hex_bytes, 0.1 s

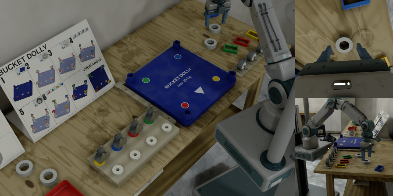R 338 1156 1619, 0 100 -1, 95 0 30, 76. Base. Camera 1200, 1 72 69, 100 -1 0

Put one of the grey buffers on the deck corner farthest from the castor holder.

7F47FA8767DC8128004F2800800800
